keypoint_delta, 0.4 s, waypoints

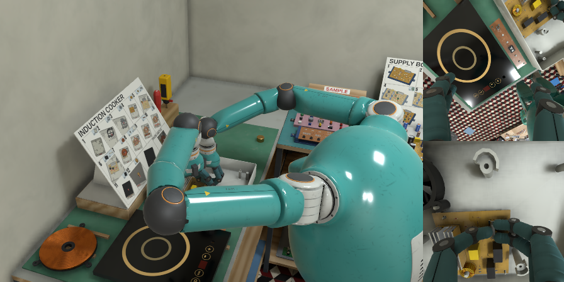R -10 946 1149, 0 100 0, 95 0 -30, 1, tips 0 -10 129, 12 8 131, -12 8 130. L -58 778 887, 1 100 0, 85 -1 53, 126, tips 0 75 145, 12 -74 147, -12 -74 147. Base. Camera 976, 0 55 83, 100 -1 0

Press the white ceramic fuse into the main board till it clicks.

R500500500492500503508500498t500496500i500504500m500504500 L500500500
